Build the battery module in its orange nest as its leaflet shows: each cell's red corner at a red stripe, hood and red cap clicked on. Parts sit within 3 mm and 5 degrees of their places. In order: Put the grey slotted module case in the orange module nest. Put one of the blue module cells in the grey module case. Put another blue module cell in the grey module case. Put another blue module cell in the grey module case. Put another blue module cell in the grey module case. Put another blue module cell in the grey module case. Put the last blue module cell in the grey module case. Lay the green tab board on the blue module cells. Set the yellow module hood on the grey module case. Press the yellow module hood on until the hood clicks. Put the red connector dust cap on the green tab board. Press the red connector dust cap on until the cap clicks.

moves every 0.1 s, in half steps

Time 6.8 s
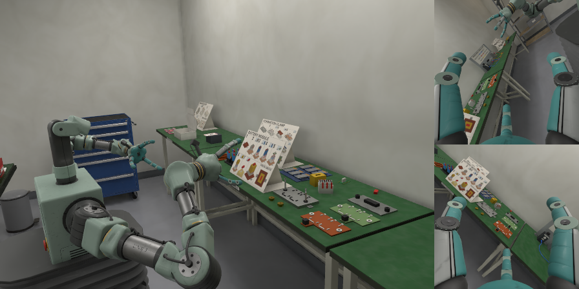C515 R506587520563507578578497437142t500418647i571541647m429541647e483620416 L416609616568507427427520434142t500582647i571459647m429459647e312587635

R499498499 L497498497
R499494499 L497494497
R499488499e501492501 L497486497e504488501
R497476497e500480500 L499474499e504476501
R498462496e500466500 L499462499e504462501
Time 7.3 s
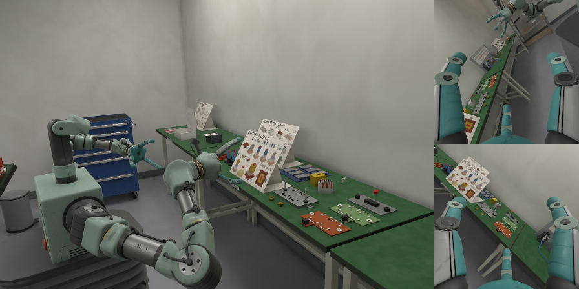C515 R506586520563507578578497437142t500418647i571541647m429541647e483619416 L416608616568507427427520434142t500582647i571459647m429459647e312586635

R498450496e501456501 L497450497e504452501
R500438497e503446506 L497438497e503444500
R499434499e503442506 L497434497e503440500
R499434499e503442506 L497434497e503440500
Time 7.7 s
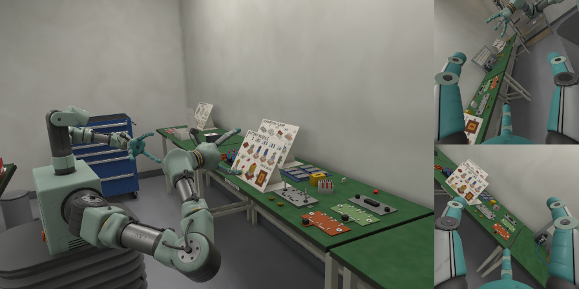C515 R506577520563507578578496437142t500418647i571541647m429541647e484610417 L416598616568507427427520434142t500582647i571459647m429459647e312578635

R499440499e502444504 L499440499e504442501
R499442499e501446501 L499442499e504444501
R499446499e500448500 L500446497e504446501
R497446497e501450501 L498444496e504446501
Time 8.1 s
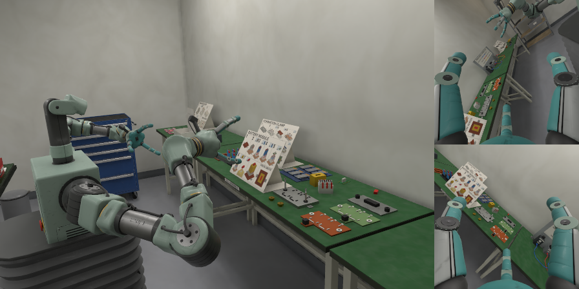C515 R506568520563507578578497437142t500418647i571541647m429541647e484601417 L416590616568507427427520434142t500582647i571459647m429459647e312568635

R498446496e501450501 L497446497e504448501
R498448496e501452501 L497446497e504448501
R499448499e501452501 L497448497e504450501
R499450499e501454501 L497450497e504450501
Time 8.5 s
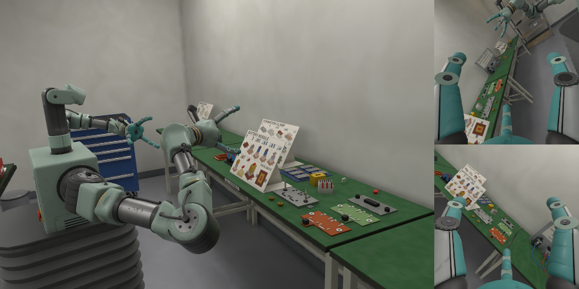C515 R506559520563507578578497437142t500418647i571541647m429541647e484593417 L416580616568507427427520434142t500582647i571459647m429459647e312560635

R499450499e501454501 L497450497e503452503
R499448499e501452501 L497448497e503448503
R497442497e501446501 L497442497e504444501
R497446497e501450501 L497444497e504446501
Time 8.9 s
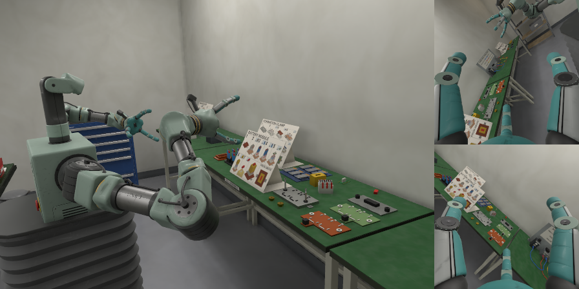C515 R506550520563507578578497437142t500418647i571541647m429541647e484584417 L416572616568507427427520434142t500582647i571459647m429459647e311551635

R498448496e500452500 L497448497e504448501
R500450497e501452501 L499448499e506450503
R500448497e501452501 L500448497e506450503
R499448499e500452503 L500448497e504450501
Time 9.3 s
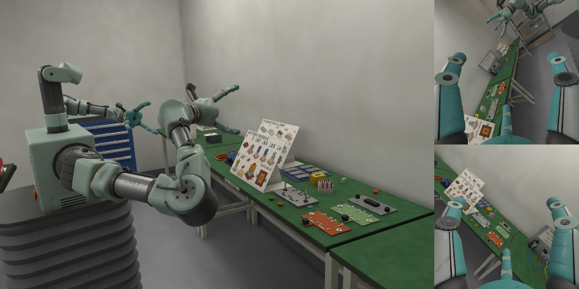C515 R506542520563507578578497437142t500418647i571541647m429541647e484576417 L416564616568507427427520434142t500582647i571459647m429459647e312543635

R497448497e501454501 L497448497e504450501
R497454497e500456500 L497454497e503452503
R497466497e497464497 L497464497e504460504
R499480499e497478497 Le504474504
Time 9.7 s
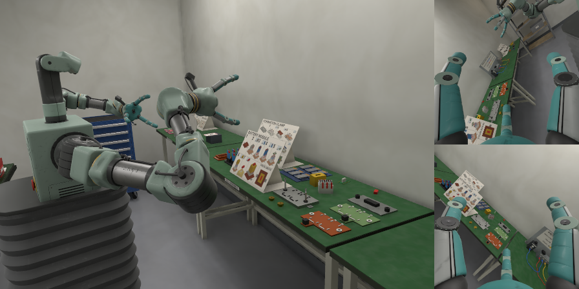C515 R506535520563507578578497437142t500418647i571541647m429541647e483568417 L416556616568507427427520434142t500582647i571459647m429459647e312536635

L497490497
R499496499
hold
hold
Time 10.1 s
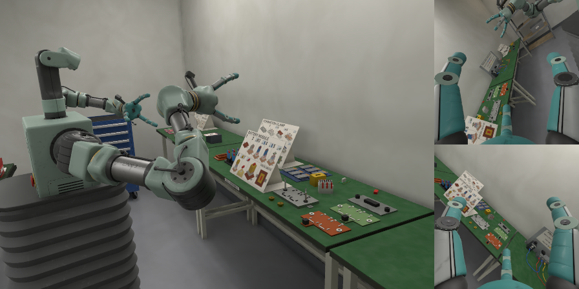C515 R506534520563507578578497437142t500418647i571541647m429541647e483567416 L416556616568507427427520434142t500582647i571459647m429459647e312534635

hold
E497505
R498496496 E485525
E470550
E460566
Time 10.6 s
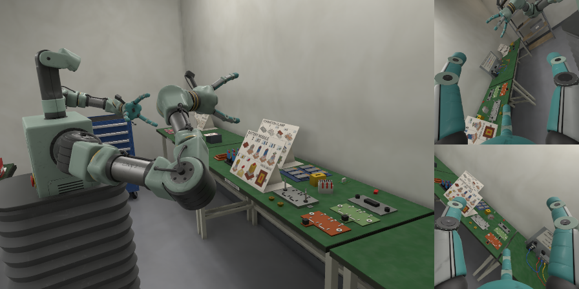C515 R506534520563507578578497437142t500418647i571541647m429541647e483567416 L416556616568507427427520434142t500582647i571459647m429459647e312534635

E464560
hold
hold
hold
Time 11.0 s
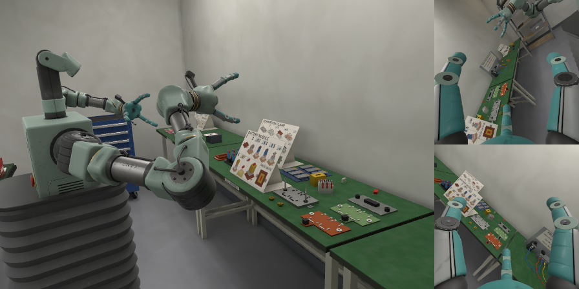C515 R506534520563507578578497437142t500418647i571541647m429541647e483567416 L416556616568507427427520434142t500582647i571459647m429459647e312534635

hold
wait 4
L498496499501498498500
L501496506504496493500
L503498514506492490500
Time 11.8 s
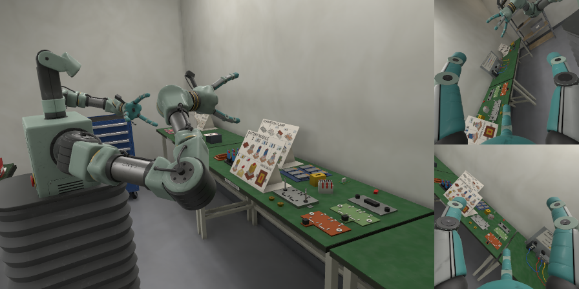C515 R506534520563507578578497437142t500418647i571541647m429541647e483567416 L416556616568507427428521434142t500582647i571459647m429459647e311535635

L507498523512486484500e494512501
L509498534516482479500e490516501
L511496542518476476500e486524500
L515498552523472472500e485534502
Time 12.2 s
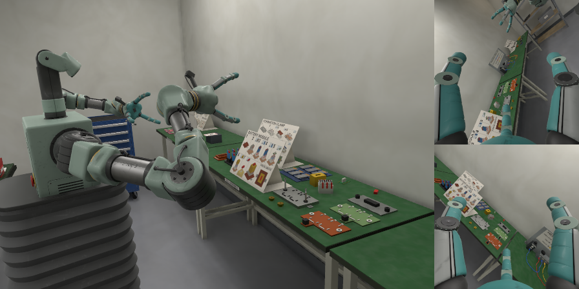C515 R506534520563507578578497437142t500418647i571541647m429541647e483567416 L418556622575504434437534430142t500582647i571459647m429459647e310537635

L515498562526468469500e485538502
L516498572530464467500e485544502
L517500582533458466500e485548502
L517504589536454466500e485556502
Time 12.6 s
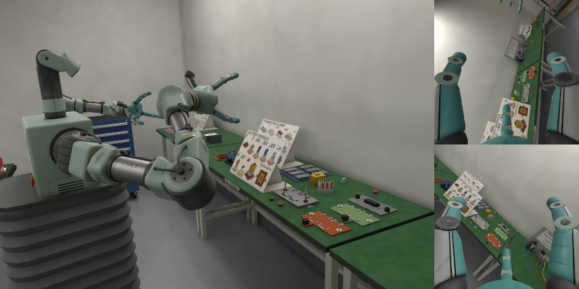C515 R506534520563507578578497437142t500418647i571541647m429541647e483567416 L422556634587499450459555427142t500582647i571459647m429459647e306544635

L517506596539450468500e485564502
L515512604541446472500e487572501
L514516608544442476500
L514526613545440481500
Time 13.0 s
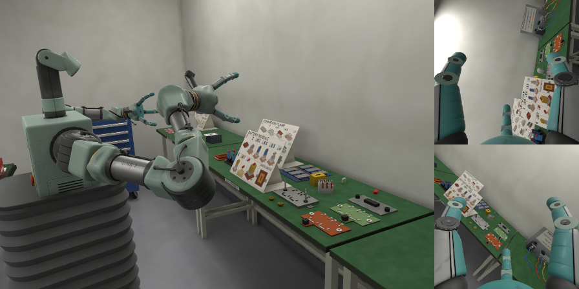C515 R506534520563507578578497437142t500418647i571541647m429541647e483566416 L425557652597491477491576435142t500582647i571459647m429459647e304555636

L514534613546438487500
L515542611545438496500e518588505
L517552608544438502500e527588505
L523560602543440511500e536586506
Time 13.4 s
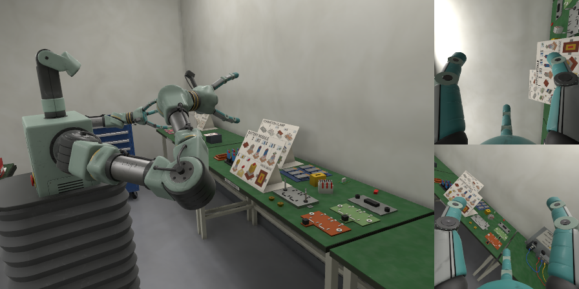C515 R506534520563507578578497437142t500418647i571541647m429541647e483566416 L428563669599488504513588455142t500582647i571459647m429459647e306569636

L529574592541444521500
L536582577542448531500
L546588562539454539500e571584507
L555590544538462548500e581580506
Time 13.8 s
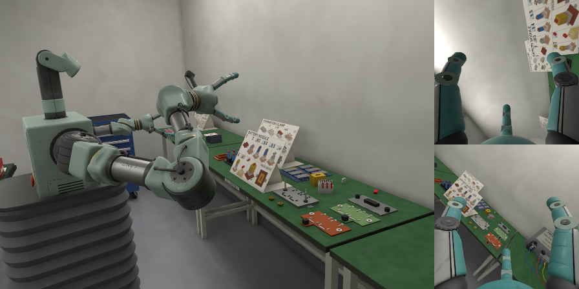C515 R506534520563507578578497437142t500418647i571541647m429541647e483567416 L434578687593496536510598485142t500582647i571459647m429459647e314583637

L567594526536470556500e591572506
L576592508536480563500e600560506
L583588489537490568500e613554505
L590582469535502572500e618542504
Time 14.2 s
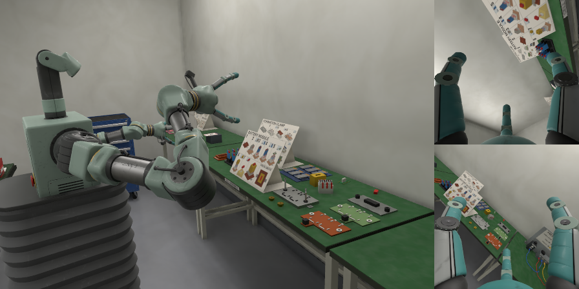C515 R506534520563507578578497437142t500418647i571541647m429541647e483567416 L444592692586514549482598503142t500582647i571459647m429459647e329593638

L596578457530510576500e625526504
L600568447523518576500e633504506
L597554440519522576500
L589538433517528574500
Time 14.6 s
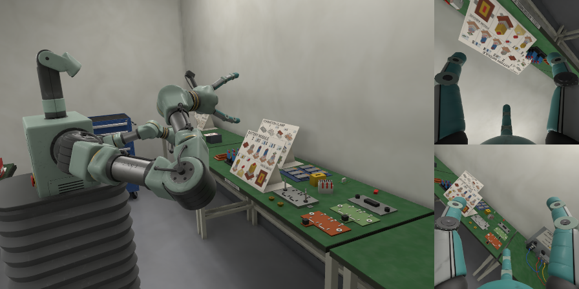C515 R506534520563507578578497437142t500418647i571541647m429541647e483567416 L460606685578540548445581521142t500582647i571459647m429459647e350596639

L580520430520532574500
L568502430522538573500e626438499
L558484430525540573500e619426495
L545468436529542570500e614418492
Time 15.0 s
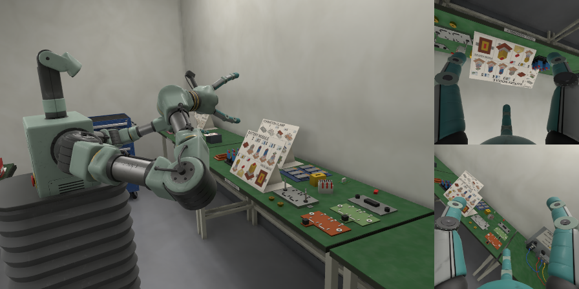C515 R507534519563507578578497437142t500418647i571541647m429541647e483566416 L474611672561568541422544544142t500582647i571459647m429459647e369587639

L535454441530542569500e606414486
L525444449534542566500e599410482
L511442460534542566500e588416477
L489454476534540569500e573422478
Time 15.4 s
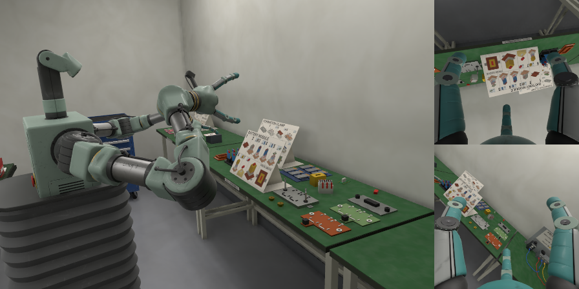C515 R507534519563507578578497437142t500418647i571541647m429541647e483567416 L479605664545579541425509565142t500582647i571459647m429459647e385573637

L468474494532534570500
L451490510531530571500
L443498519527526569500
L441498522523524564500
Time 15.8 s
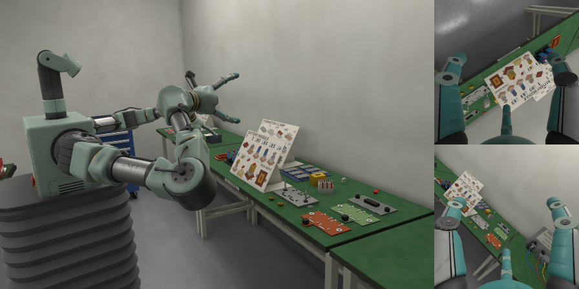C515 R507534519563507578578497437142t500418647i571541647m429541647e483567416 L472601664518584551447465577142t500582647i571459647m429459647e392565635

L446496522519520559500e520478487
L451490521516518553500e519476488
L458488518513516546500
L463486517511514538500
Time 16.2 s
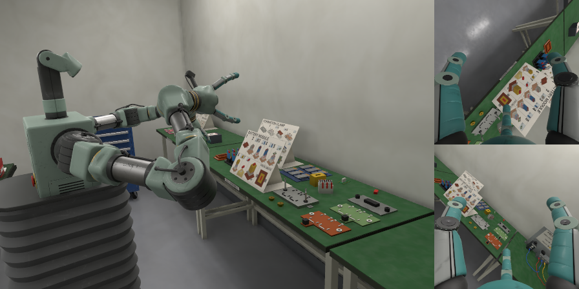C515 R507534519563507578578497437142t500418647i571541647m429541647e483567416 L464600668498581559470443577142t500582647i571459647m429459647e394561633

L468488513510510532500
L475488510508508524500
L482490505505504518500
hold
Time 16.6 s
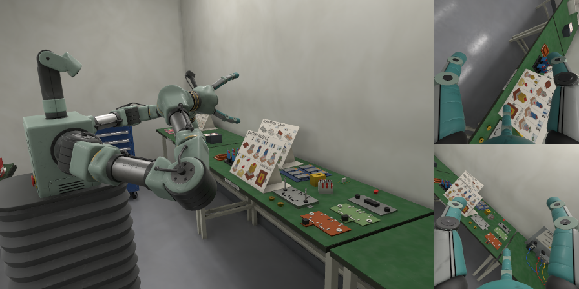C515 R507534519563507578578497437142t500418647i571541647m429541647e483567416 L459598670489577563484436575142t500582647i571459647m429459647e395559633

hold
L496496500
hold
L496498500500502500500
hold
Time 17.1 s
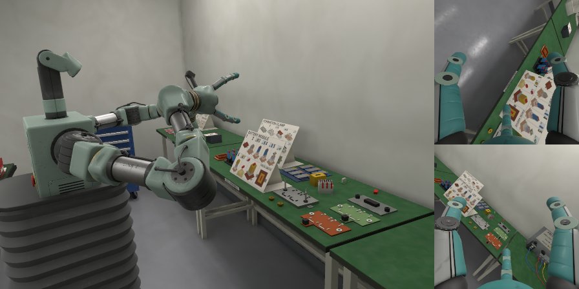C515 R507534519563507578578497437142t500418647i571541647m429541647e483567416 L459598671488576563486435575142t500582647i571459647m429459647e396559633

hold
B502500499
B506500497
B511499495
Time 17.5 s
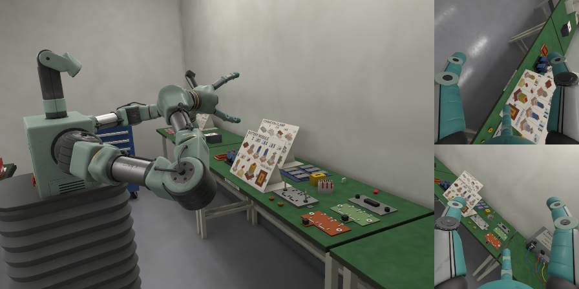C515 R507534519563507577578497437142t500418647i571541647m429541647e484567416 L461598671488576564486435575142t500582647i571459647m429459647e397559633

B515498494
B520498492
B524498489
B528498487
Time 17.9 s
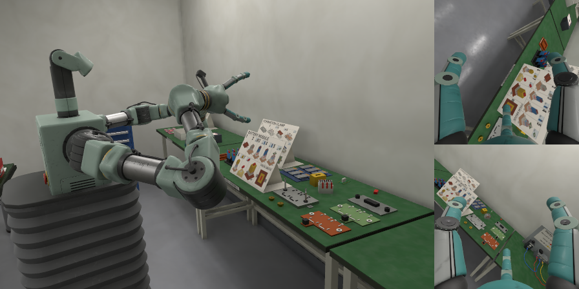C515 R515534520565507576576497435142t500418647i571541647m429541647e489567417 L472598672490576564488435575142t500582647i571459647m429459647e407560636

B532497486
B536497484
B540497482
B543496481
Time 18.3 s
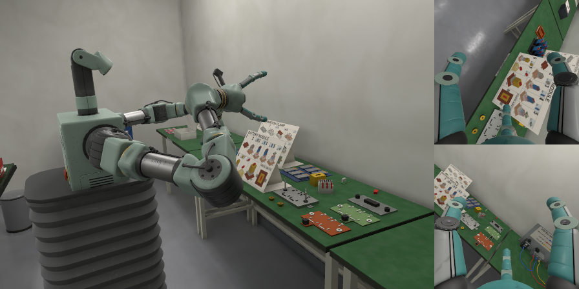C515 R531534519569507572573497431142t500418647i571541647m429541647e498567418 L496598674493576564492435576142t500582647i571459647m429459647e427559641

B545496480
B548496479
B550495478
B552495477
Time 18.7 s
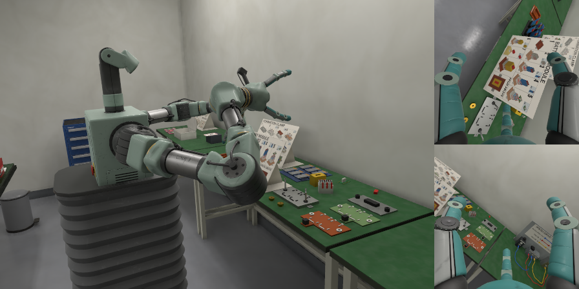C515 R550534518573507568568497427142t500418647i571541647m429541647e511567419 L525598675497576565497435576142t500582647i571459647m429459647e453559646

B553495476
B554495476
B555494476
L496496499 B555494475
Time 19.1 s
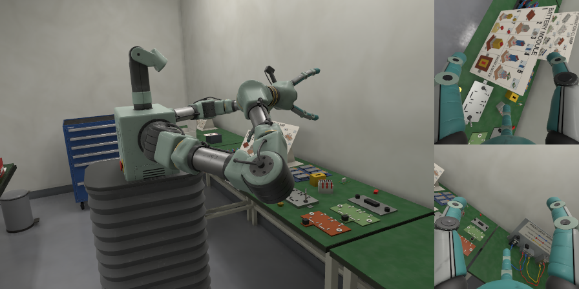C515 R572534515578507562563497422142t500418647i571541647m429541647e525567419 L558598673502576565502435576142t500582647i571459647m429459647e484559649

B555495475
B555495476
B554495477
B552495477
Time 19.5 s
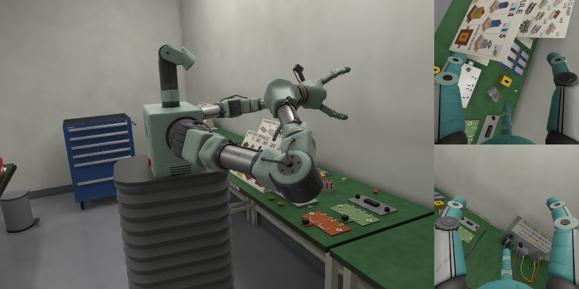C515 R593534511582507557557497418142t500418647i571541647m429541647e539567418 L591598669506576564508435576142t500582647i571459647m429459647e515559651

B550495477
B548495478
B546496480
B543496481
